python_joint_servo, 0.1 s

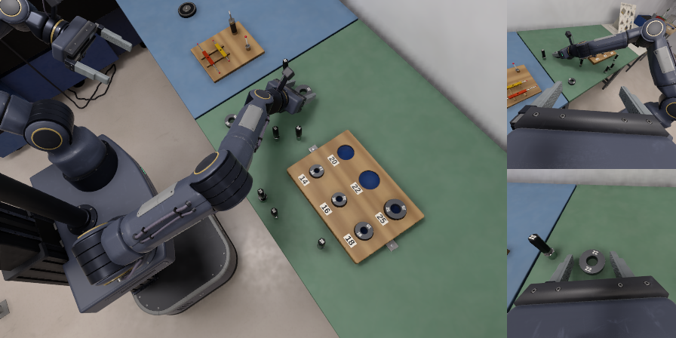R joints 3 64 26 79 57 -27 88, 719 -25 31, 77 21 -60, 26 -97 0, 69. L joints -12 -33 -12 129 29 51 123, 308 154 311, 53 -69 -49, -70 -68 22, 110. Torso joints 495. Base. Camera 364 -525 925, 10 38 -92, 83 -53 -13
right.servo_j([0.044, 1.117, 0.450, 1.373, 0.996, -0.464, 1.541])
right.gripper.move(0.069)
left.servo_j([-0.203, -0.581, -0.203, 2.256, 0.515, 0.896, 2.148])
left.gripper.move(0.110)
torso.move(0.495)
base.move(0.000, 0.000, 0.000)

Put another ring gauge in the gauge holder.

right.servo_j([0.043, 1.135, 0.448, 1.355, 0.989, -0.461, 1.541])
right.gripper.move(0.029)
